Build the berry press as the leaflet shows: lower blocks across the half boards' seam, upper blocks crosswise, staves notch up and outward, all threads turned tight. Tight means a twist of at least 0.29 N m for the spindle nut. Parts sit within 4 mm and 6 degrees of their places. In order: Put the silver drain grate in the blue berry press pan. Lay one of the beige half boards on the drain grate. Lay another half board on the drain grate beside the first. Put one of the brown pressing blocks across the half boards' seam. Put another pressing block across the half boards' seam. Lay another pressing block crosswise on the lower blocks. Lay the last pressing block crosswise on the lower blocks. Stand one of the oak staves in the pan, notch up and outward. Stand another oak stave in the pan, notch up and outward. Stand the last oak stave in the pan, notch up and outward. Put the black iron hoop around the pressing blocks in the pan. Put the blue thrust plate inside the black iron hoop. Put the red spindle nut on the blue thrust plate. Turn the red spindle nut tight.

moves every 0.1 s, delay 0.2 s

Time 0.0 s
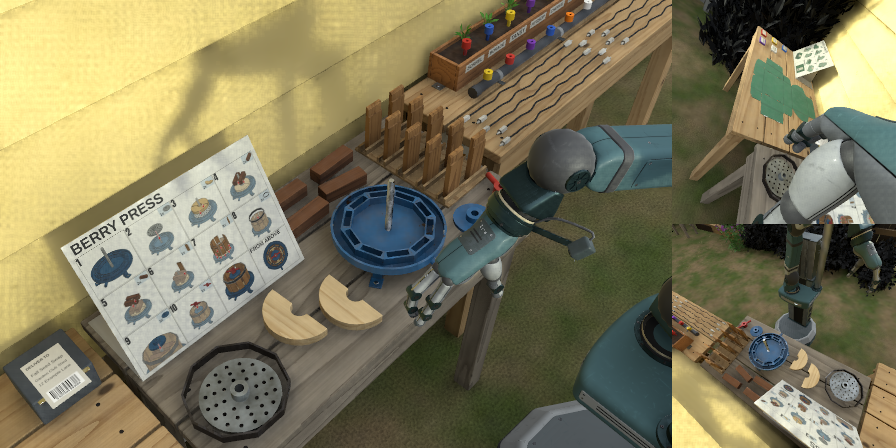C547 R539687391500600501406500466096t515488623i521606624m504606625e644666432

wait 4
Re502495501
hold
Re503492501
Re503491501
R500500500e504489501
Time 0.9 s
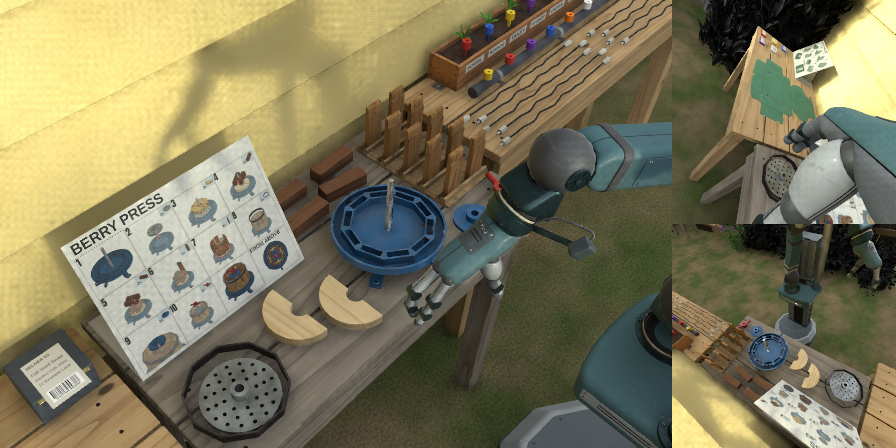C547 R539687391500600501406500466096t515488623i521606624m504606625e644664432

Re503489501
Re503489501
Re504487501
Re504486501
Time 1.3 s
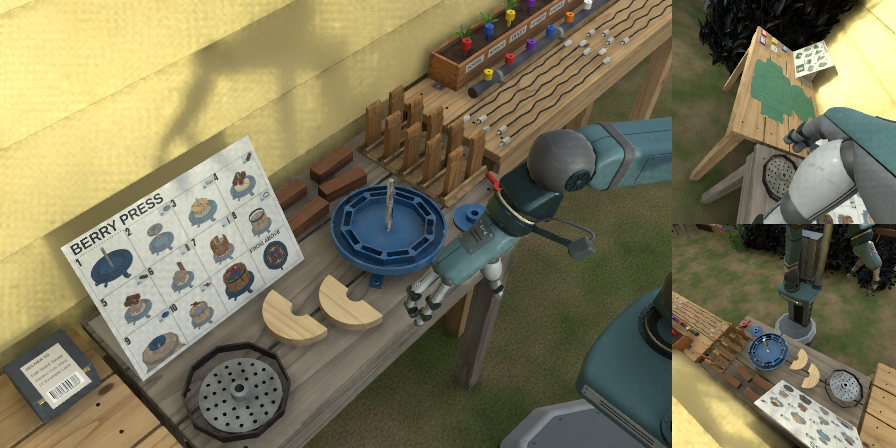C547 R539687391500600501406500466096t515488623i521606624m504606625e645659432

Re504485501
R500501500e503484501
Re503483501
Re503482501
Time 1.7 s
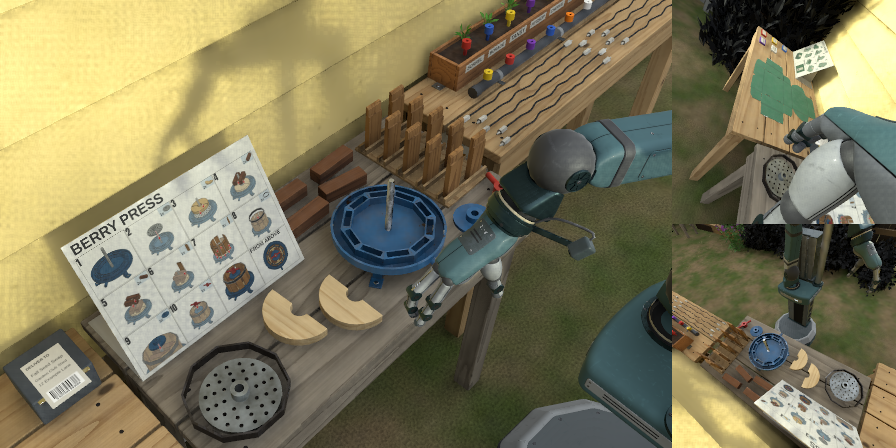C547 R539687391500600501406500466096t515488623i521606624m504606625e647653433

Re503481501
Re503480501
Re502480501
Re502480501
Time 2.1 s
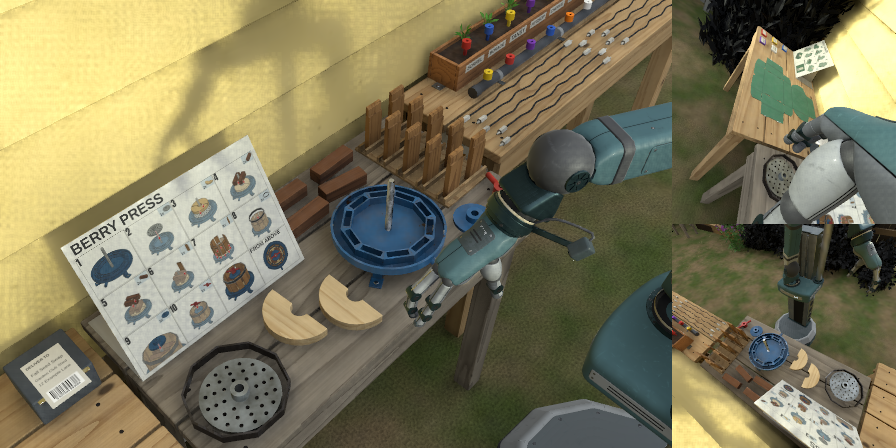C547 R539687391500600501406500466096t515488623i521606624m504606625e648645433

Re501479501
Re501478500
Re500478500
Re500478500
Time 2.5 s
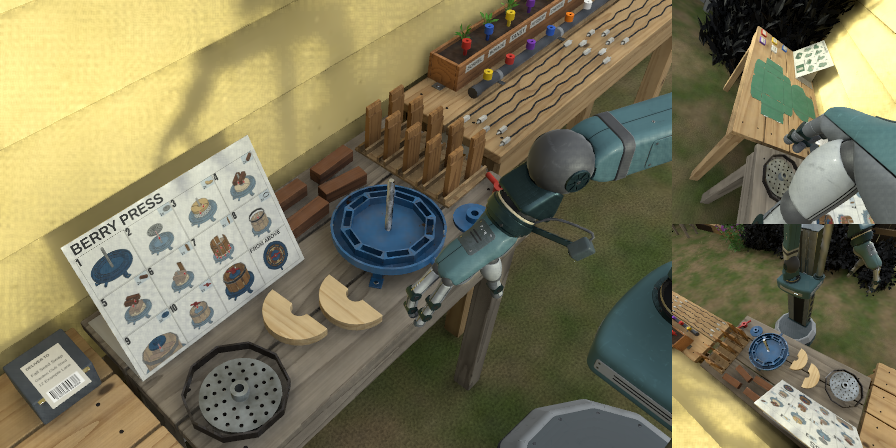C547 R539687391500600501406500466096t515488623i521606624m504606625e648636433

Re499478500
Re499478500
Re498478499
Re498478499
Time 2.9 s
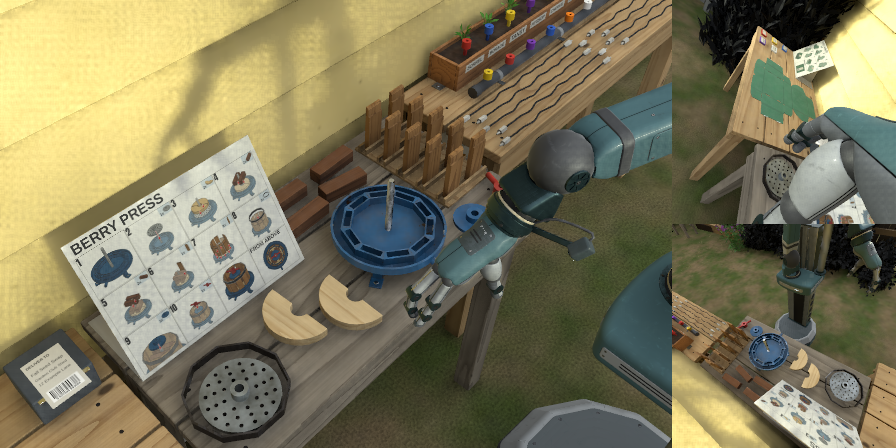C547 R539687391500600501406500466096t515488623i521606624m504606625e648627433

Re497478499
Re497479499
Re496479499
Re495479498
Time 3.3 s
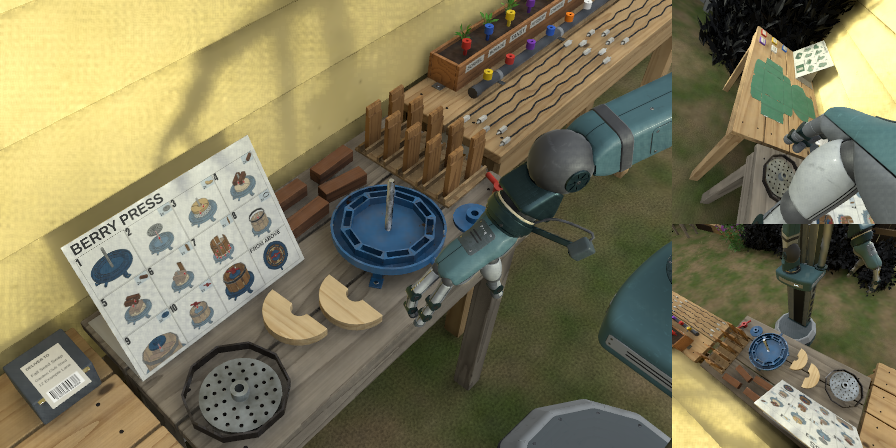C547 R539687391500600501406500466096t515488623i521606624m504606625e647618433

Re495479498
Re495479498
Re494479498
Re493479498
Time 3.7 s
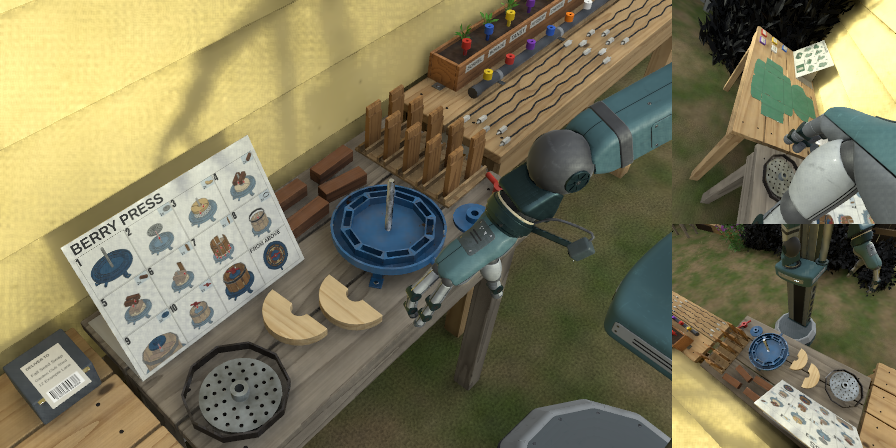C547 R539688391500600501406500466096t515488623i521606624m504606625e645609432

Re493479497
Re492480497
Re492480497
Re492480497
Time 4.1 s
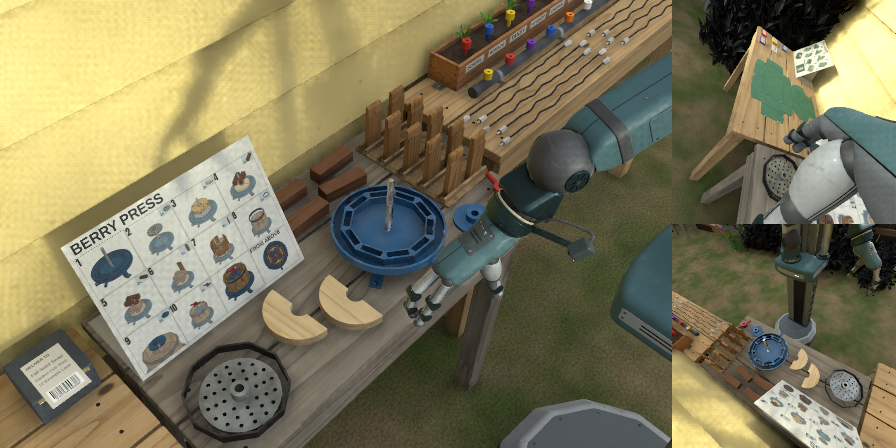C547 R539688391500600501406500466096t515488623i521606624m504606625e642601431

Re491480497
Re491480497
Re490481497
Re490481497
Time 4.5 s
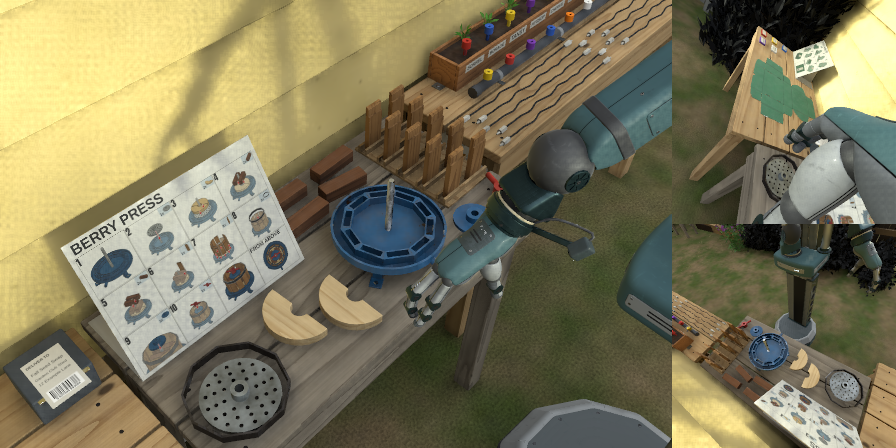C547 R539688391500600501406500466096t515488623i521606624m504606625e638592430

Re489482496
Re489482496
Re489482496
Re489483496
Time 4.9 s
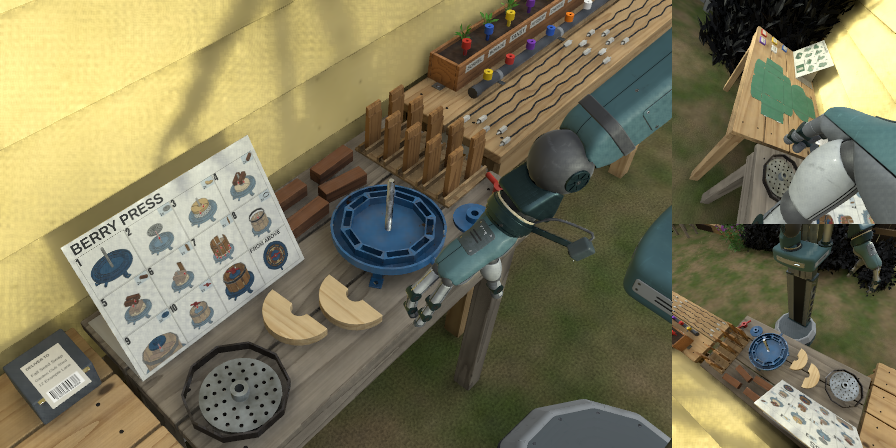C547 R539688391500600501406500466096t515488623i521606624m504606625e633585428

Re490486497
Re492488497
Re492489497
Re493490497
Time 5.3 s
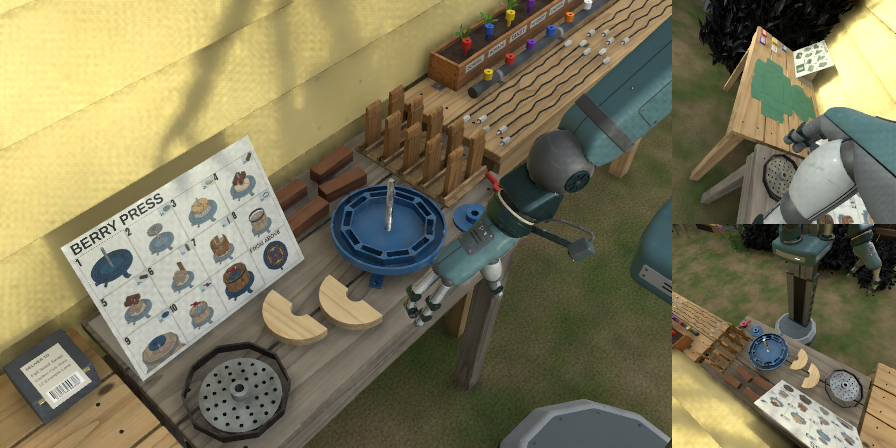C547 R539688391500600501406500466096t515488623i521606624m504606625e629579427

Re493491498
R501499501e494492498
Re495493498
R500499500e495494498
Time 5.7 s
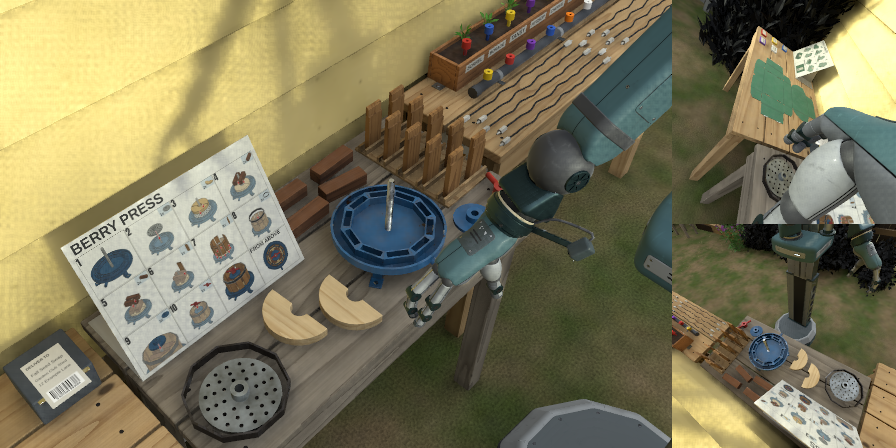C547 R539688391500600501406500466096t515488623i521606624m504606625e626575426

Re496495498
hold
Re498497499
hold
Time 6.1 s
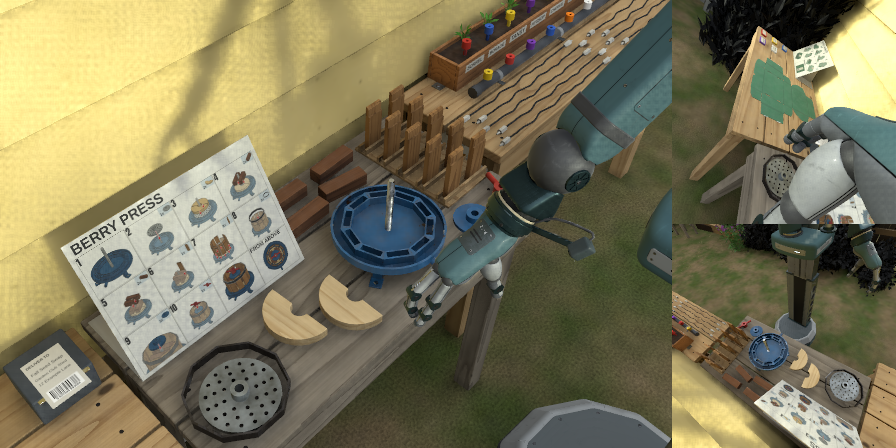C547 R539688391500600501406500466096t515488623i521606624m504606625e624573425

hold
hold
hold
hold
Re497497499
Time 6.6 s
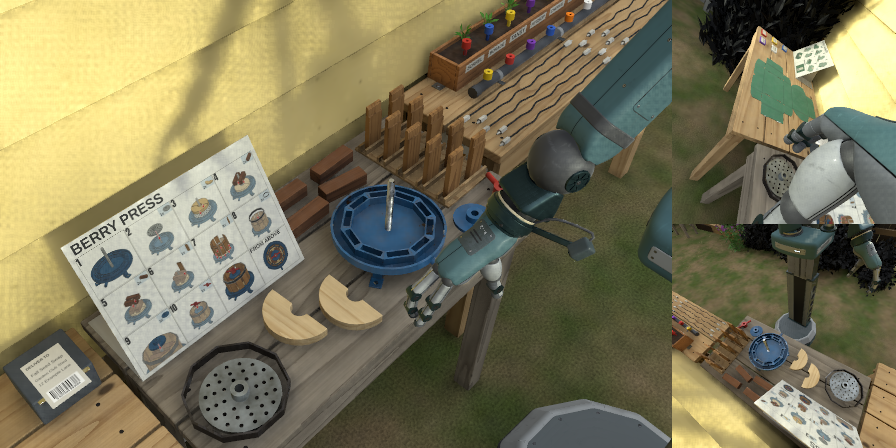C547 R539687391500600501406500466096t515488623i521606624m504606625e624573425

R500500500
Re493493498
Re491492497
Re489489496
Re488489496
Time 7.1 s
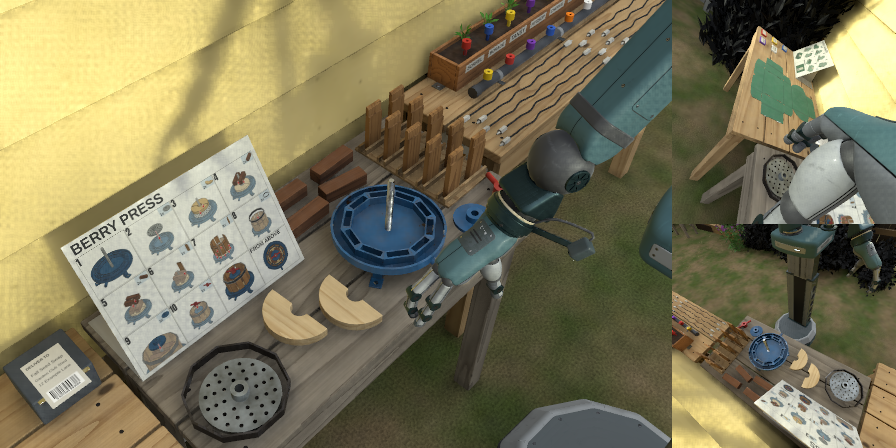C547 R539687391500600501406500466096t515488623i521606624m504606625e621570424

Re486488495
Re485488495
Re485488495
Re485489495
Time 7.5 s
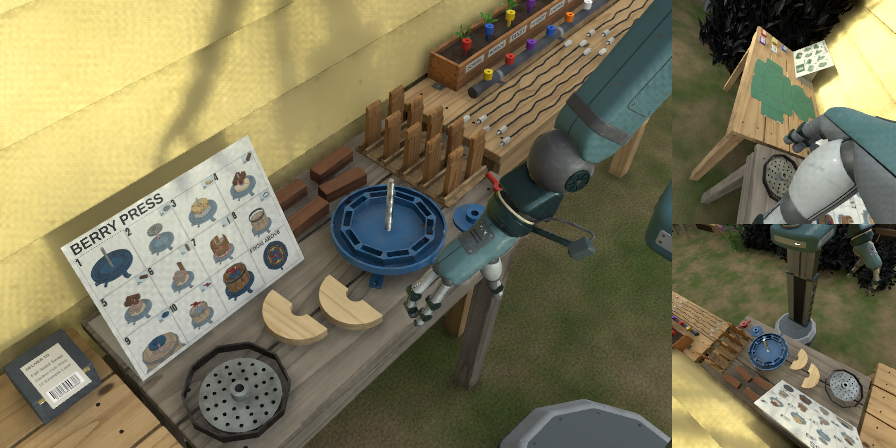C547 R539687391500600501406500466096t515488623i521606624m504606625e616565422

Re485489495
Re485490495
Re486490495
Re487492496
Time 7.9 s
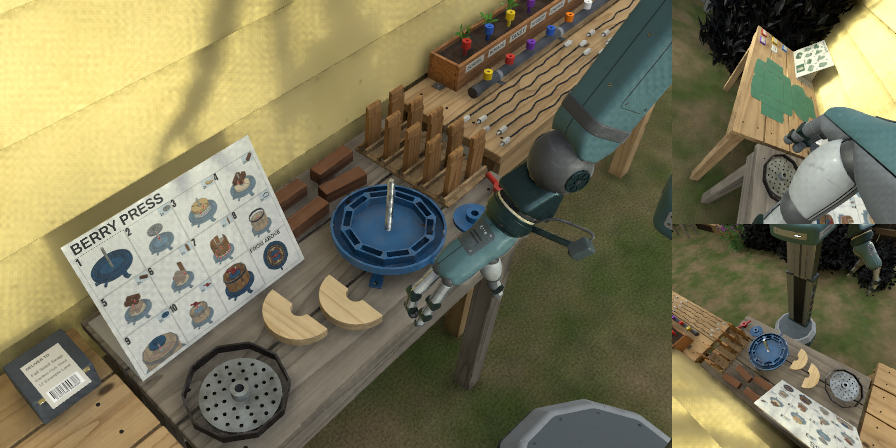C547 R539687391500600501406500466096t515488623i521606624m504606625e610561420

Re489493496
Re491494497
Re494495498
R500499501
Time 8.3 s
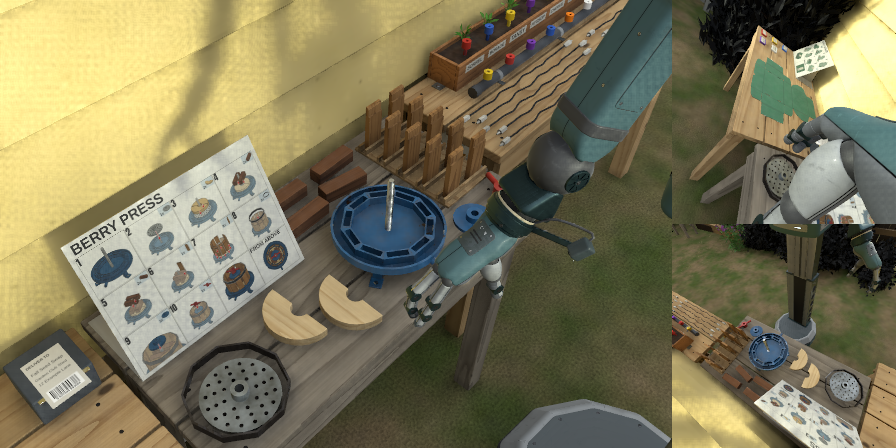C547 R539688391500600501406500466096t515488623i521606624m504606625e605558418

hold
hold
hold
B500500502
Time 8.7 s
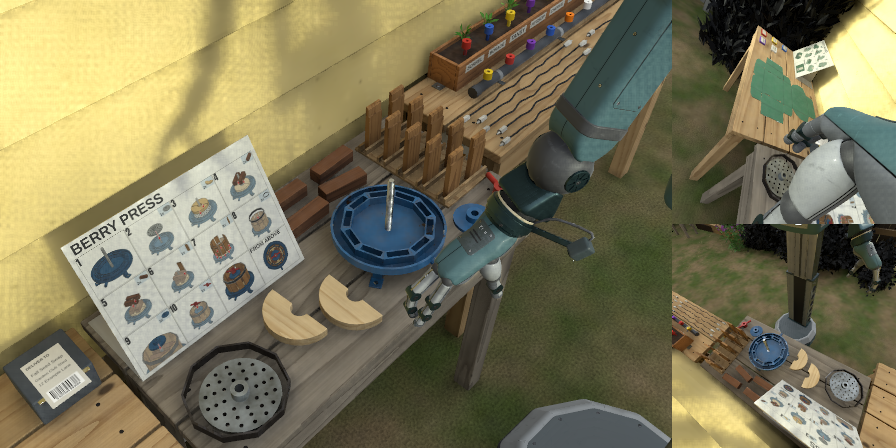C547 R539688391500600501406500466096t515488623i521606624m504606625e604557418

B500500510
B500500524
R501499499 B500500540
R501499498 B500500554
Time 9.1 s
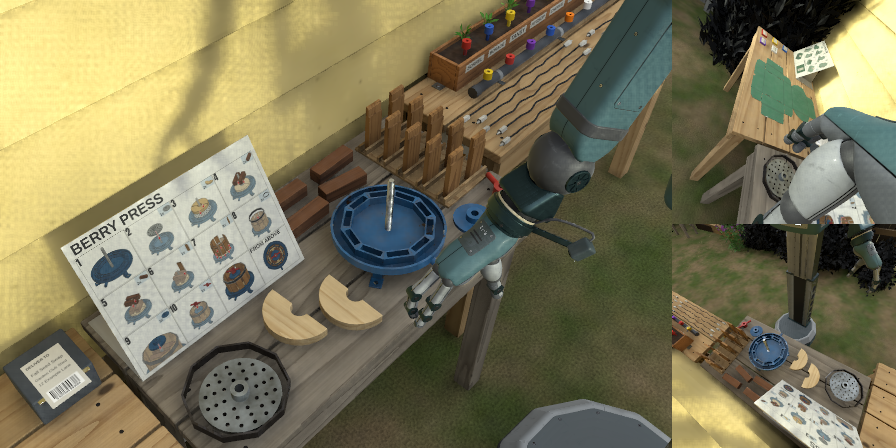C547 R539687389500600501407500464096t515488623i521606624m504606625e604557416

B500500565
B500500571
R501500500 B500500574
B501500574
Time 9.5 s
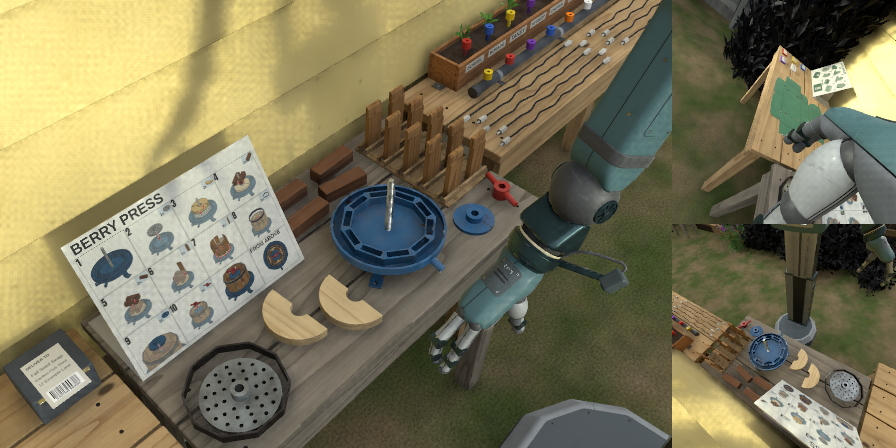C547 R549687365500600501415500447096t515488623i521606624m504606625e607557405

B501500571
B500500563
B500500553
R500499500 B500500540
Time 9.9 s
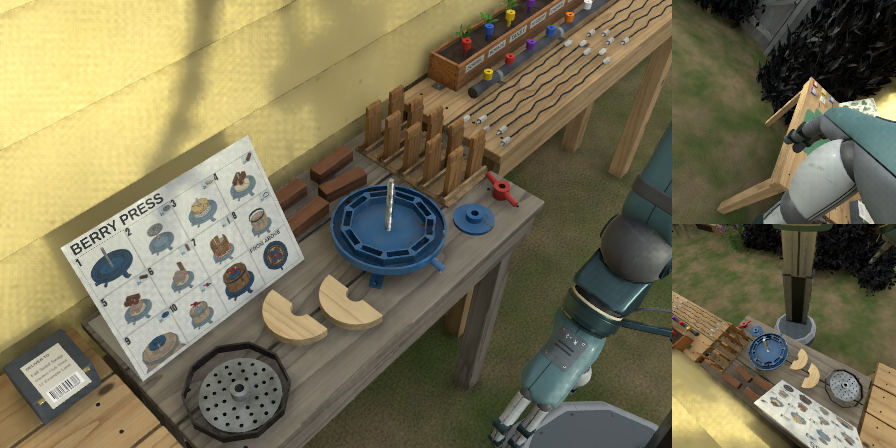C547 R562687345500600501426500432096t515488623i521606624m504606625e612557393

B500500525
R499500501 B501500511
R499500502 B506500506
B516500511
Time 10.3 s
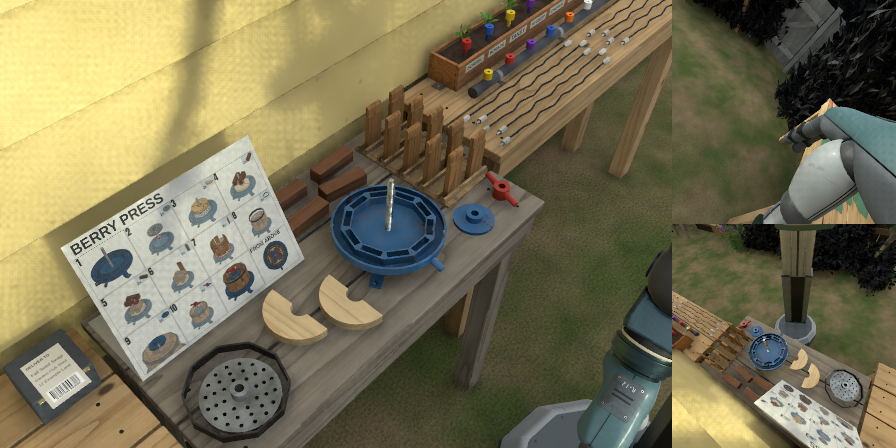C547 R570687334499600501434500425096t515488623i521606624m504606625e615557389

B528500521
R498500500 B540501529
B549502537
R499500499 B556502542
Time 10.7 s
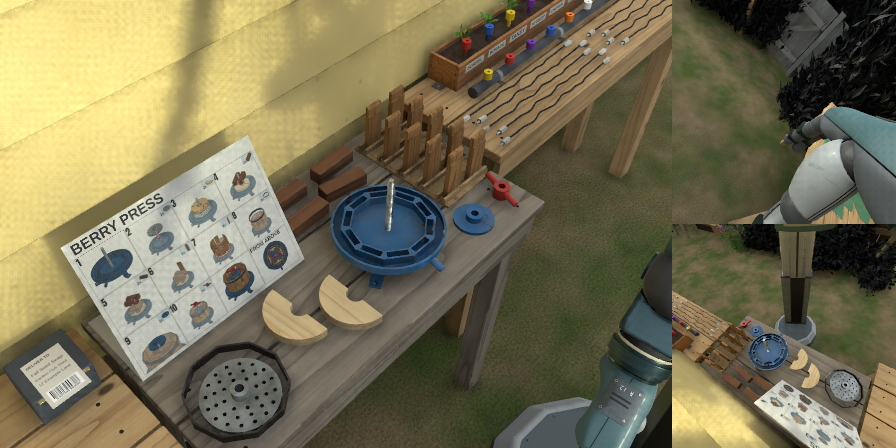C547 R566687333499600501438500422096t515488623i521606624m504606625e607557390

B562503546
B567503549
B569503551
B569503550
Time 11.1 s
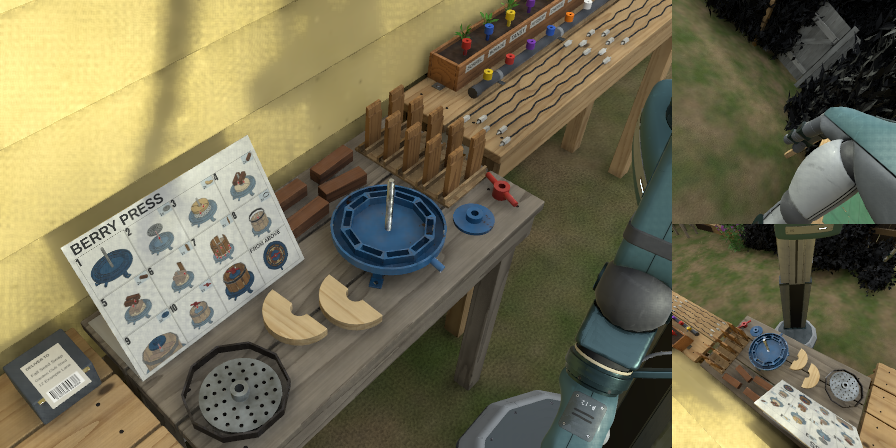C547 R556687328499600500447500415096t515488623i521606624m504606625e588557389

R501500500 B568503551
B565503548
B559503543
B552502538
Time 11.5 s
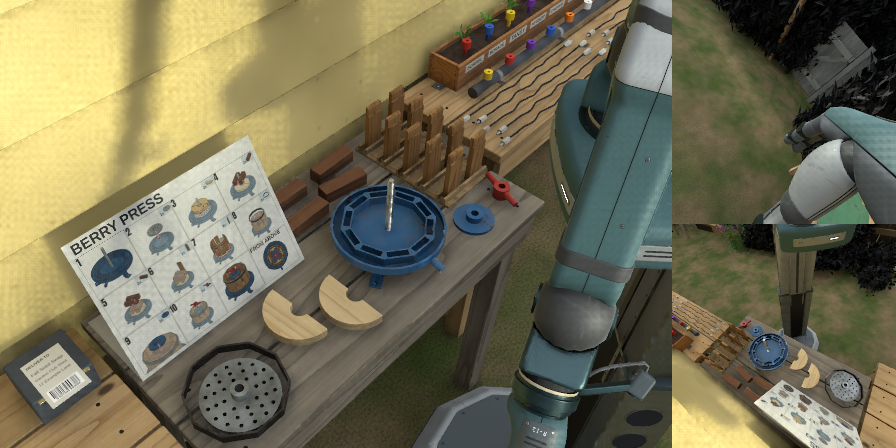C547 R543687320499600500462500408096t515488623i521606624m504606625e567557386

B543501530
B532501523
B522501517
R501499501
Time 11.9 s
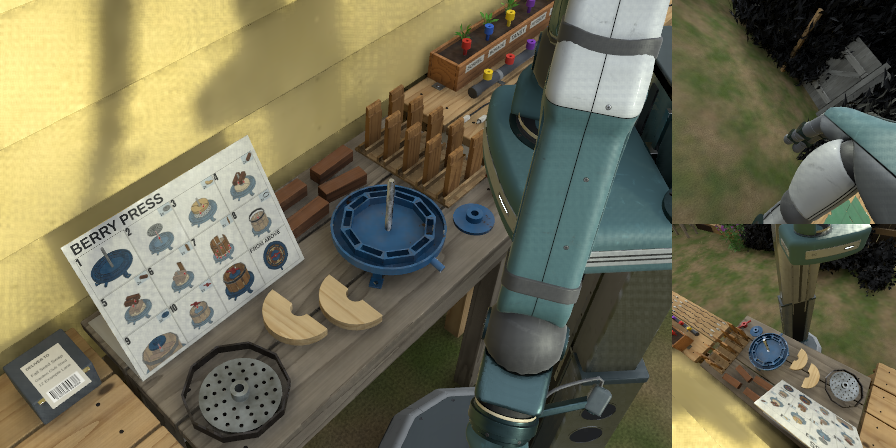C547 R535687314500600500471500404096t515488623i521606624m504606625e553557382

hold
hold
hold
hold
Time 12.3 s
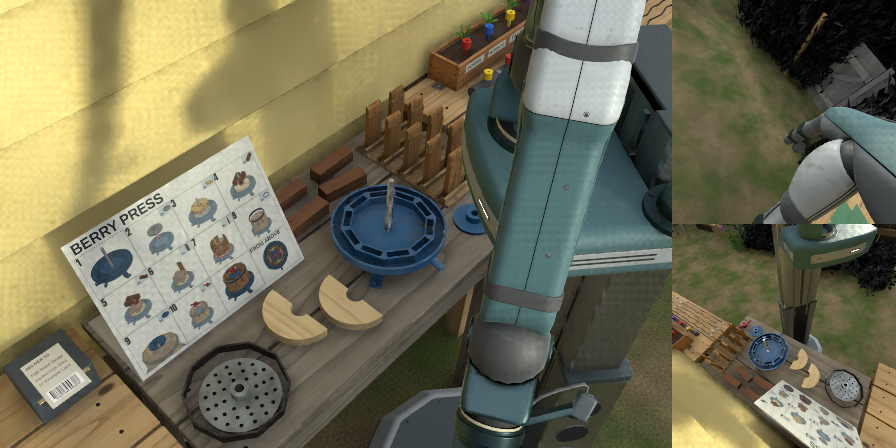C547 R534687313499600500472500404096t515488623i521606624m504606625e551557382

hold
R500500500
hold
hold
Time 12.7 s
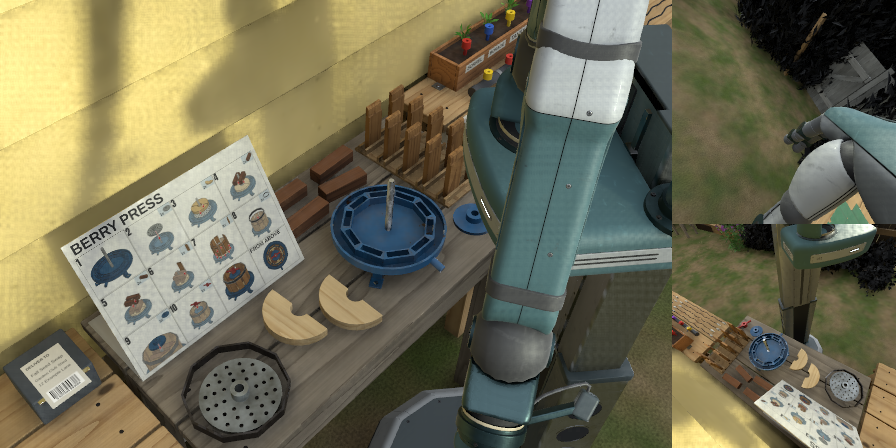C547 R534687313499600500472500404096t515488623i521606624m504606625e551557382

hold
R494505507499503499500t500503501i500497501m500496500
R488511515499506498500t500512501i500488501m500488500
R478521528498512497500m500488500
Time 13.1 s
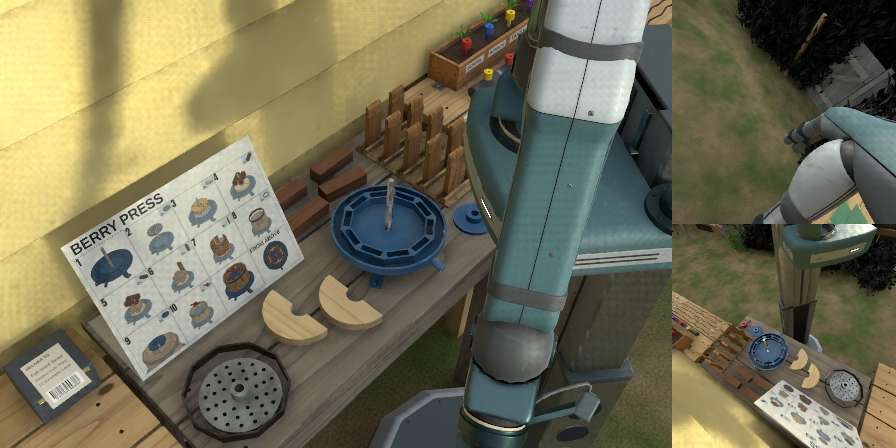C547 R534687313499600500472500404096t515488623i521606624m504606625e551557382

R469529539497516496500t500512500i500489500m500488500
R463534546496520496500t500511500i500489500m500488500
R460536549496522496500t500503500i500498500m500499500
R460536550495523496500t500514500i500492500m500496500
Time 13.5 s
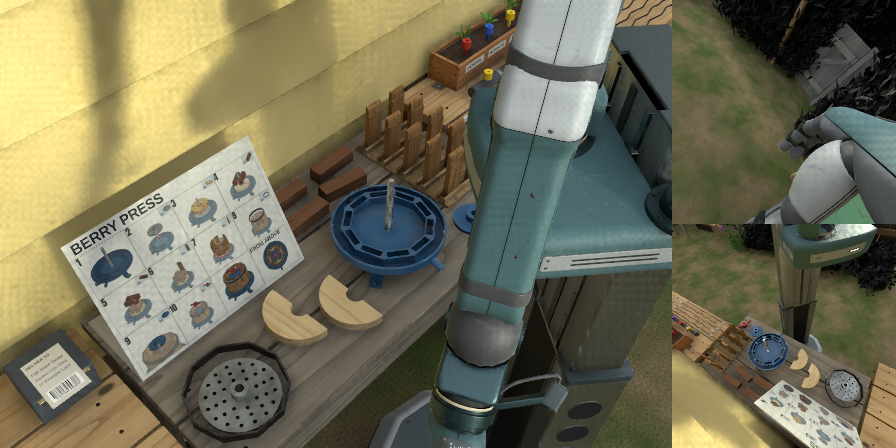C547 R523699328504600495450498413070t515504624i521589626m504589625e542562379

R460536550495523496500t500502500i500499500m500499500
R460536550495524496500t501512499i500492499m500494499
R460536551495524496500t500499500i500499500m500496500
R460537551495525497500t500508500i500495500m500497500
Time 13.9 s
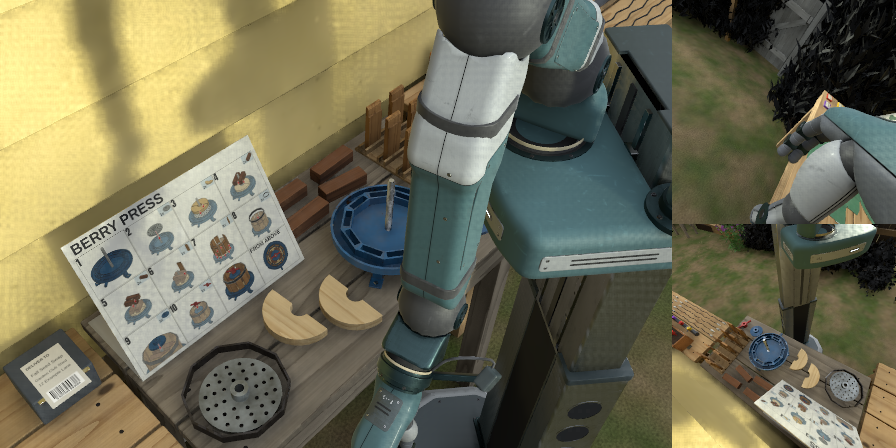C547 R507714347508599486424497435057t515513624i521583625m504586625e524575378

R459537552494525498500t499496500i500501500
R460537552494525498500
R460536552494525498500t500495500
R460536551494525499500i500501500
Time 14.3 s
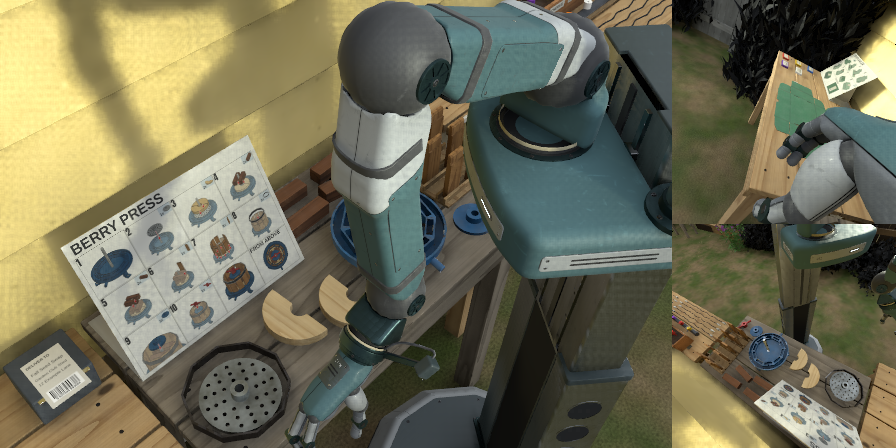C547 R493727365506597477408496461052t515515624i521581625m504583625e504593386

R461537551493525499500
R461537552493525499500
R461537552493524500500
R462537552494523500500
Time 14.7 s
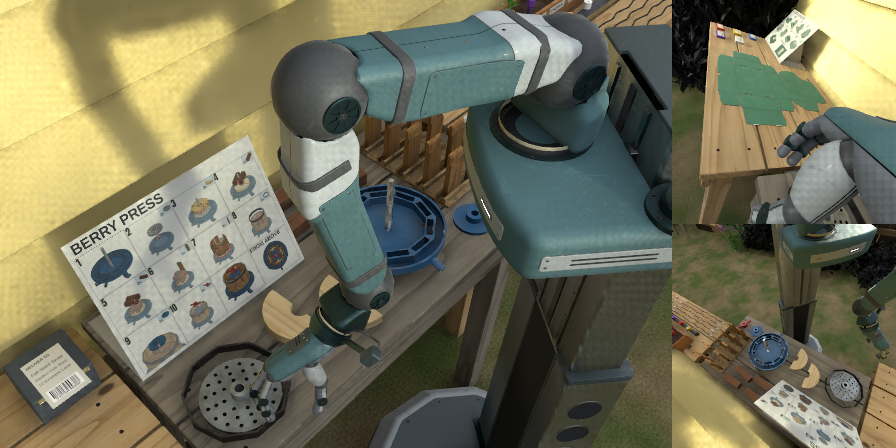C547 R476744387497594465400497501056t515511625i521582625m504583625e490610401

R463536551494522500500
R466532546494520501500
R471527540495517501500
R478520530496512501500
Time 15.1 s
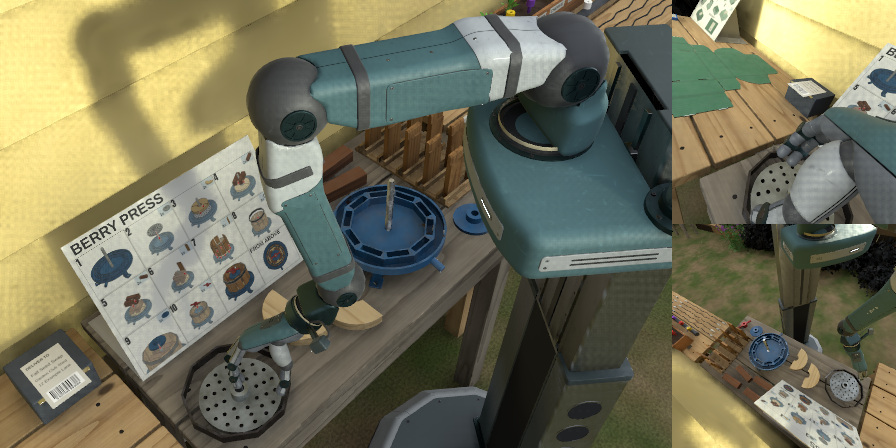C547 R462757404487591460404499529056t515511625i521582625m504583625e484625419

R485513521498508501500
R492507512
R497502505
hold
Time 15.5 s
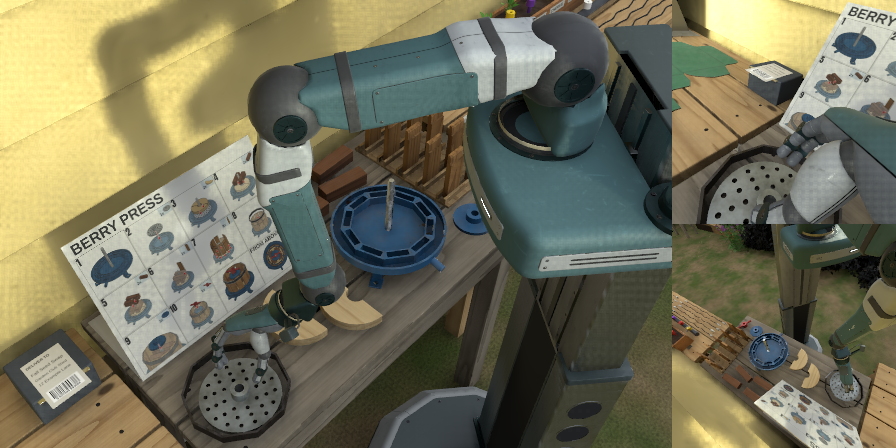C547 R454765414479588458410500544056t515511625i521582625m504583625e483632426

hold
R499510498t500505500i500495500m500495500
R499520496500499500500
R499527496t500505500i500495500m500495500
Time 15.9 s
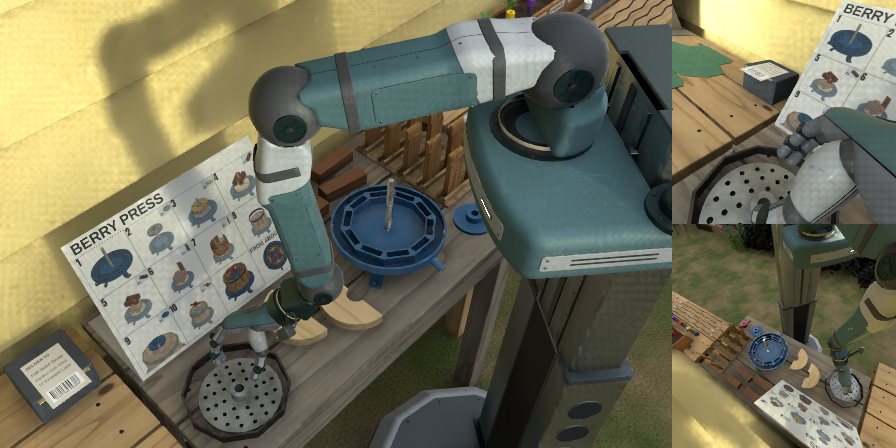C547 R454766415479588458410500544054t515512625i521581625m504582625e484633426

R500529498t500504500i500495500m500495500
R500527499t500504500i500495500m500495500
R500522500500500500500t500504500i500495500m500495500
R500513500t500504500i500495500m500495500
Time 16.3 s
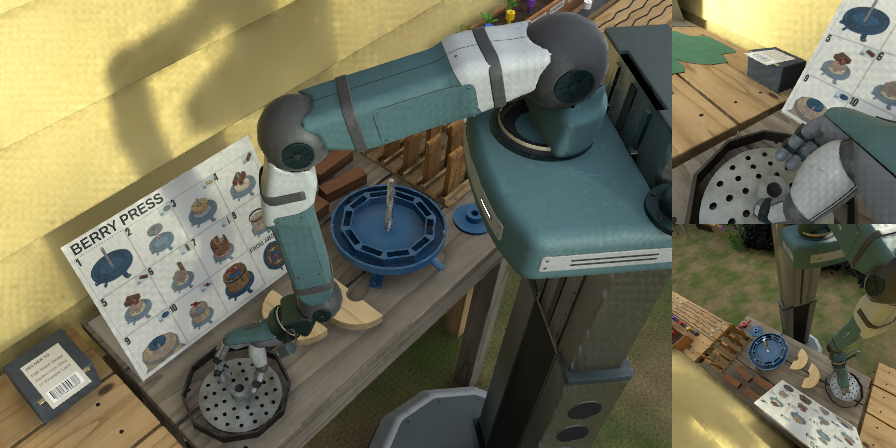C547 R454777413480588457410500543042t515518625i521574625m504575625e486645425

Rt500504500i500495500m500495500
Rt500505500i500495500m500495500
Rt500505500i500495500m500495500
Rt500505500i500499500m499500500
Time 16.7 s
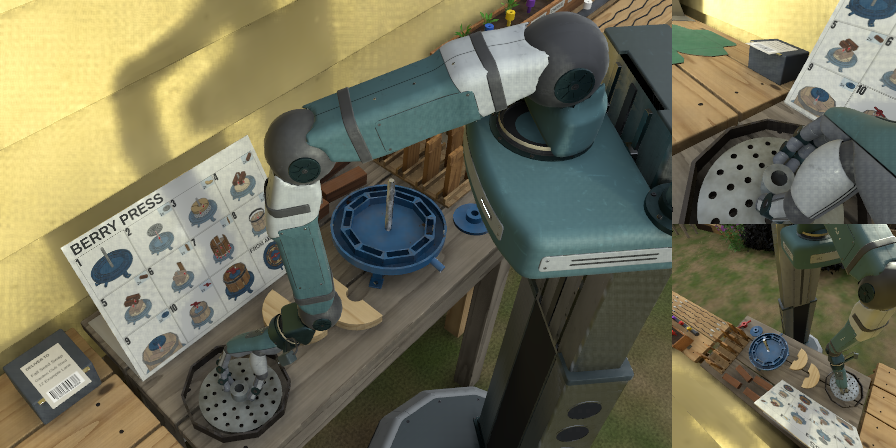C547 R453781413480588457410500543030t515524625i521568626m504568625e487648425

Rt500501500i500499500m500499500
Rt500512497i500492498m500496499
Rt502523493i499484495m501491497
Rt503531489i499480493m501489496
Rt503529489
Rt503530489i499480493m500488496
hold
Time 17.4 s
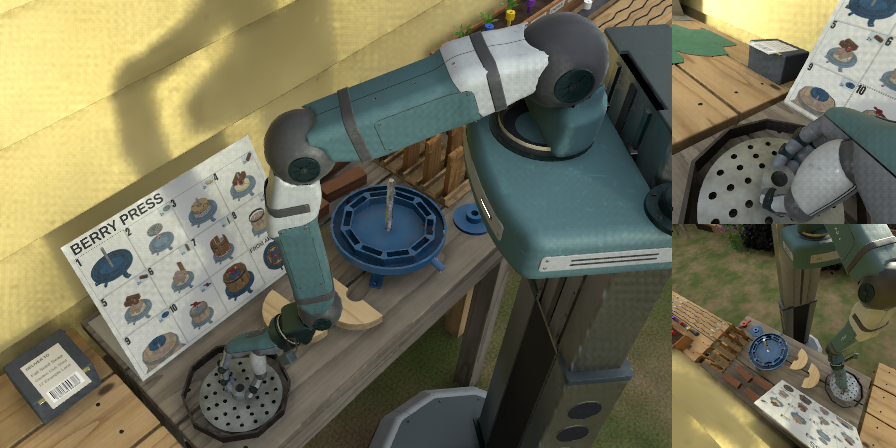C547 R454781413480588458410500543023t516527624i521565625m504566625e487648426

R500498500
R500491500
R501481502
R505468509500502500500
R512459519501503500500
R521456531502506500500
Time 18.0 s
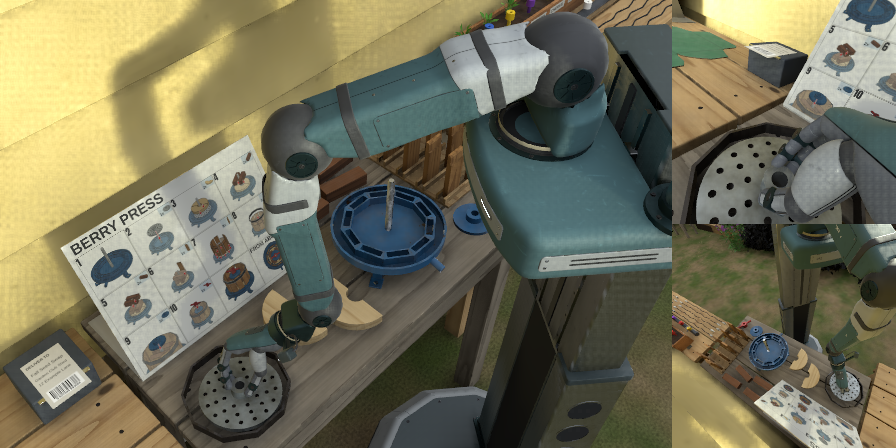C547 R454776414480588458410500543023t516527624i521565625m504566625e485641426

R530459539502508499500
R536464544502510499500
R538467546502511499500
R539470547502512499500
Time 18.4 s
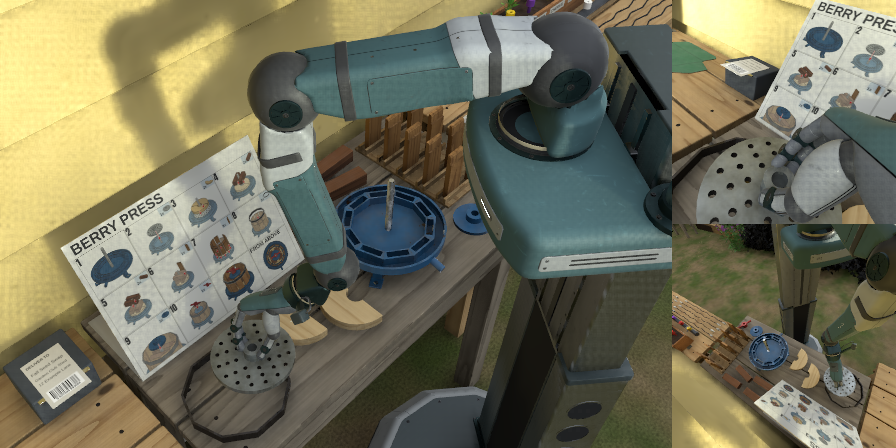C547 R464759428477589462414499551023t516527624i521565625m504566626e482626438

R539471548502514499500
R540472548502515499500
R540473549502516499500
R541474549502518498500
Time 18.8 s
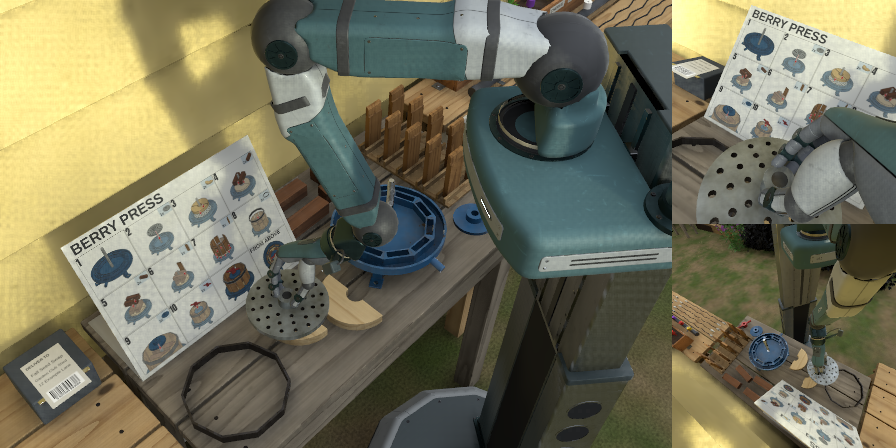C547 R479746447471591470425499566023t516527624i521565625m504566625e485618457

R541475549502519498500
R541476550502520498500
R542478550502521498500
R542480551501522498500
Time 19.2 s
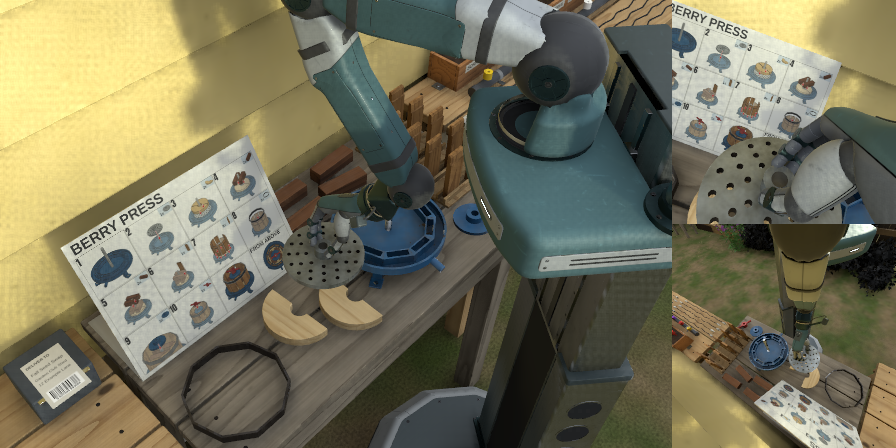C547 R498735469467592481448498585023t516527624i521565625m504566626e496611480

R542483551501523498500
R542489551500523498500
R541495549500522498500
R534500543500518499500
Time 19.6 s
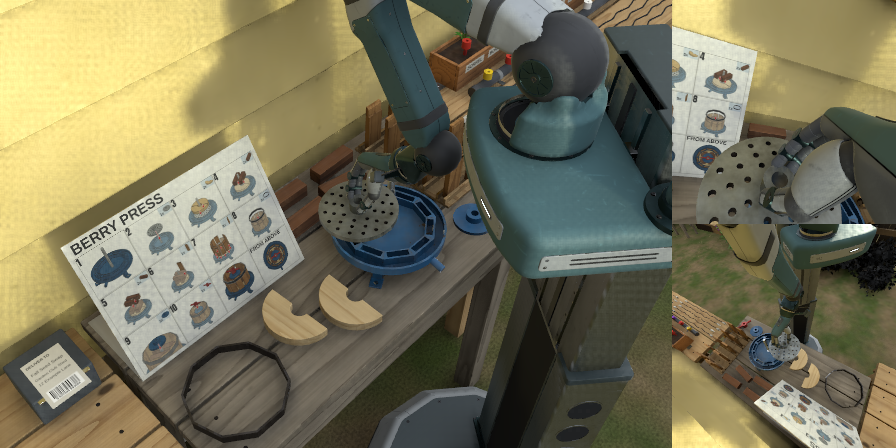C547 R512728487465593492473498596023t516527624i521565625m504566626e516603500

R527502534500514499500
R519503523499510499500t502530488m501488495
R513502515499507500500
R507500508
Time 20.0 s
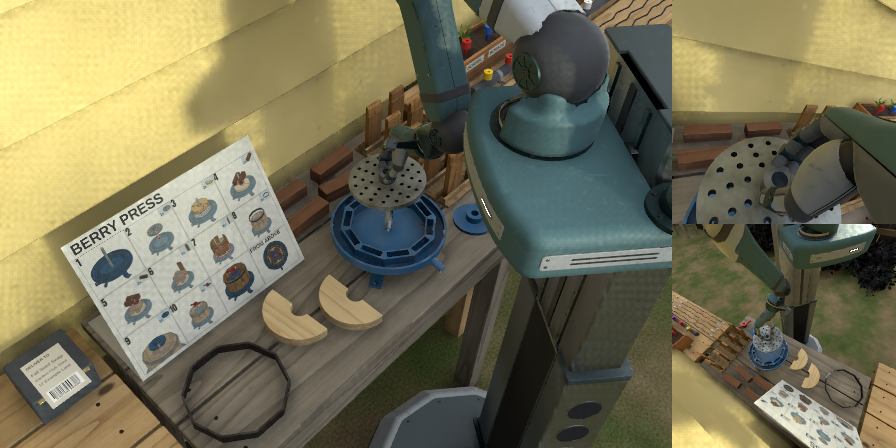C547 R525729504465594499498500600023t515527624i521565625m504566626e531600509

R504499503
hold
hold
R499503501501502503500
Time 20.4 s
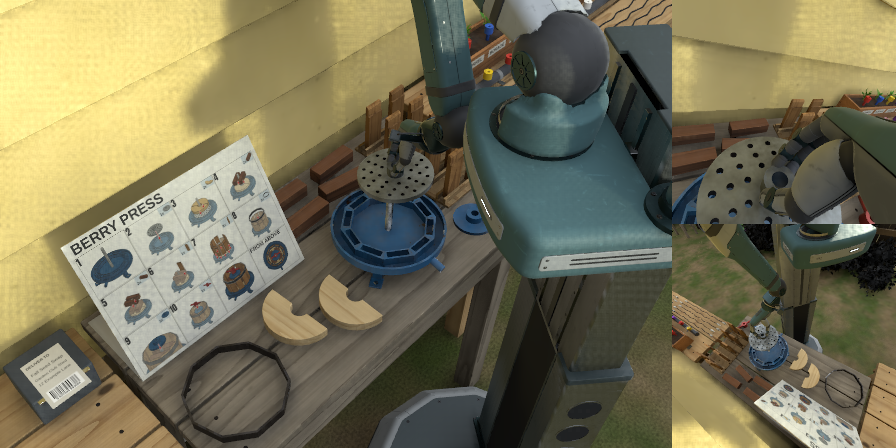C547 R527729506465594500501500600023t515527624i521565625m504566626e534600510

R497506502501504505500
R497508501501504505500
R499510500501503503500
R500513500
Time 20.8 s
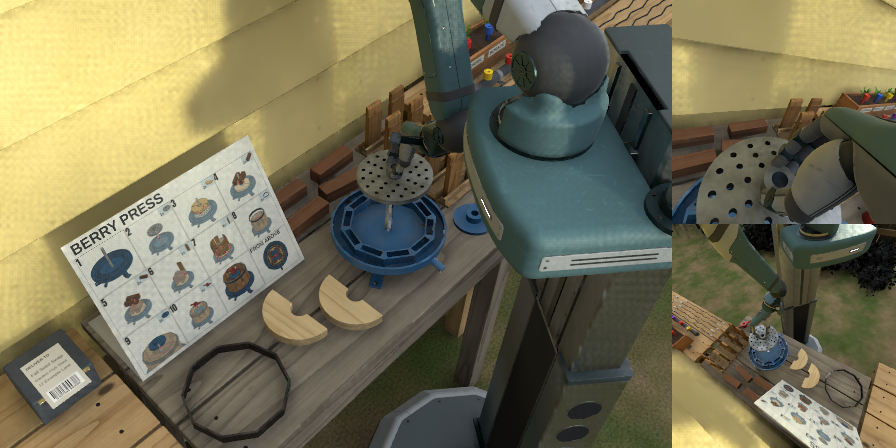C547 R526731507461592502505499600023t515527624i521565625m504566626e533605511

R500517500
R500525500500500500500
R500532500500501501500
R501535500500502501500
